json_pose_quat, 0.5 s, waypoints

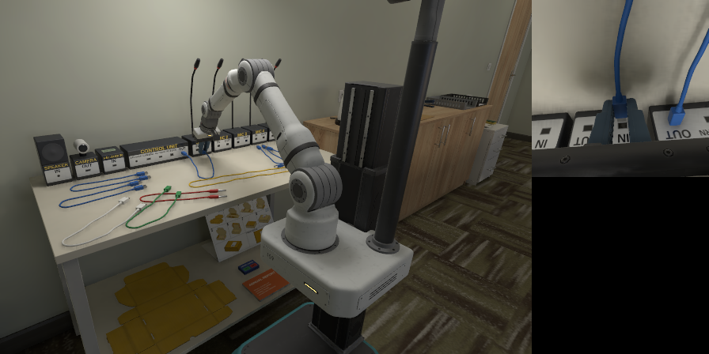R -5 -737 847, -1 -43 -90, 100 -1 -1, 15. Base. Camera 662 507 1301, -60 -70 -38, -77 63 3
{"arm": {"position": [-0.005, -0.737, 0.847], "rotation": [0.153, 0.693, 0.687, -0.158], "gripper": 0.015}, "base": [0.000, 0.000, 0.000]}

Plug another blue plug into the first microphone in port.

{"arm": {"position": [-0.005, -0.740, 0.844], "rotation": [0.154, 0.693, 0.687, -0.158], "gripper": 0.000}}
